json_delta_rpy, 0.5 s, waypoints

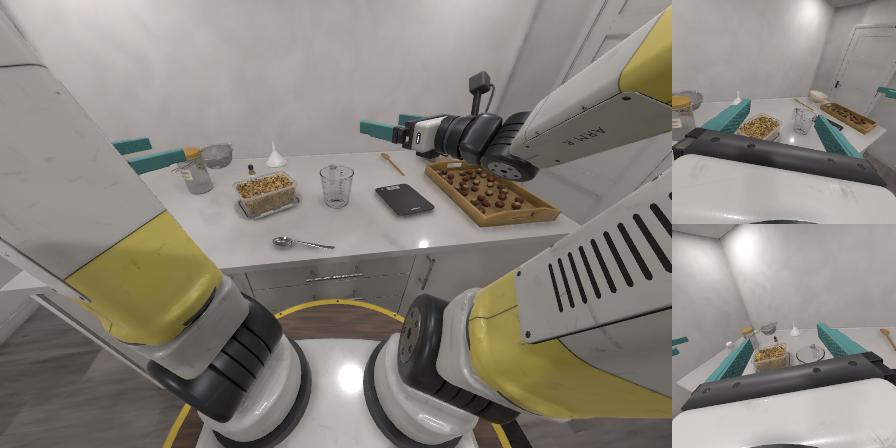R 481 -104 383, 80 60 -7, 60 -80 -2, 110. L 413 378 346, 88 -46 -9, -47 -88 -3, 110. Camera -52 2 515, 79 1 -62, 1 -100 0

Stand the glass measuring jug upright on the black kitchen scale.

{"right": {"position": {"x": 9.3, "y": 6.0, "z": -8.7}, "rotation": {"roll": -2.4, "pitch": 2.0, "yaw": 0.4}, "grip": 0.64}, "left": {"position": {"x": 0.4, "y": -0.6, "z": -0.3}}}
